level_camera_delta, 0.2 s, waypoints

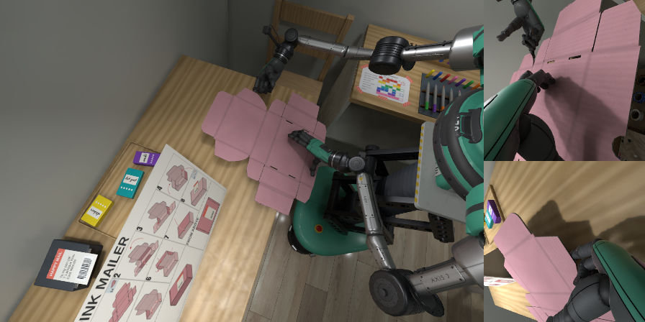R 92 673 551, -18 -1 -98, -55 83 10, 72, tips 15 -12 123, 16 106 124, 6 43 75, -10 40 66, -22 39 60. L 243 780 340, -51 86 1, 41 25 -88, 96, tips 15 36 106, 21 -128 108, 4 -130 109, -13 -131 105, -31 -124 85. Base. Camera 1570, 2 93 37, 100 -2 0

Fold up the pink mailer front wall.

R500498499499499499499t500500500i500500500m500500501r500500501l500499500 L499501498492499489500t502500500i501501501m500500500r500501501l500499499 B500500500
